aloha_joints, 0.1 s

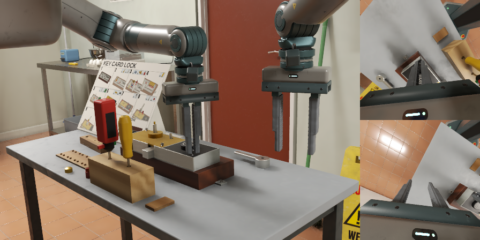R joints 89 53 -119 113 -104 63 -136, 515 -313 143, 0 0 -100, -34 94 0, 56. L joints 63 10 -94 102 -118 88 -26, 460 -59 102, 0 0 -100, -87 50 0, 8. Torso joints 930. Base. Camera -209 -780 417, 64 73 -24, 74 -67 -5
[1.104, 0.171, -1.640, 1.789, -2.057, 1.532, -0.451, 0.06, 1.550, 0.925, -2.075, 1.980, -1.815, 1.098, -2.369, 0.44, 0.930, 0.000, 0.000, 0.000]

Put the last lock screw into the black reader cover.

[1.095, 0.169, -1.646, 1.777, -2.067, 1.522, -0.456, 0.00, 1.550, 0.925, -2.075, 1.980, -1.814, 1.098, -2.369, 0.44, 0.930, 0.000, 0.000, 0.000]
